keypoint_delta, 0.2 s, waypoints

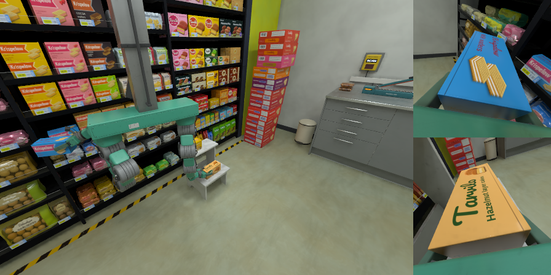R -14 1185 1406, 67 34 66, 70 0 -72, 87. L -943 527 908, -92 34 -18, -19 0 98, 83. Base. Camera 1484, -1 48 88, 100 3 0

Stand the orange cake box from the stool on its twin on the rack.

R499499500508500492494501504 L500500501500499493500499502 B500500500
